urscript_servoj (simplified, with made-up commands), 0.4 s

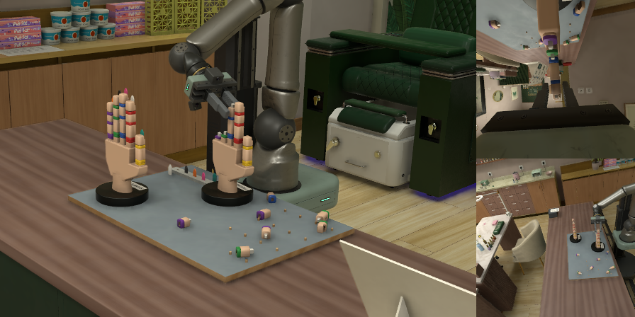R joints 100 -9 5 130 73 76 61, 220 -338 227, 91 -14 -39, 14 99 -1, 27. Torso joints 317. Base. Camera 1485 -1541 670, -68 66 -30, 69 72 3
servoj([1.7388, -0.1497, 0.0838, 2.2681, 1.2669, 1.3219, 1.0636])
rq_move(192)
set_torso([0.317])
set_base([0.000, 0.000, 0.0000])

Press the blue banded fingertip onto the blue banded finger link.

servoj([1.8419, -0.1838, 0.1117, 2.2647, 1.2126, 1.3862, 1.0839])
